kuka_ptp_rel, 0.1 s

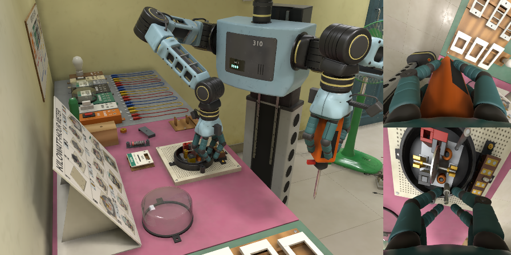R joints 109 6 -121 106 -78 59 105, 360 23 62, 0 -1 -100, -97 23 0, 16, tips 18 -16 131, 19 16 131, -19 15 131, -19 -15 131. L joints 101 77 -82 102 -84 108 22, 432 393 258, 0 0 -100, 100 -9 0, 19, tips 19 17 130, 19 -18 130, -19 -17 130, -19 17 130. Torso joints 674. Base. Camera 1070 581 612, -67 -59 -45, -66 75 -1

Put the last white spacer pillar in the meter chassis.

R: PTP_REL {A1 1.59, A2 1.35, A3 1.42, A4 0.93, A5 1.53, A6 1.54, A7 -0.73}
R: GRIP(15.7)
L: GRIP(4.6)
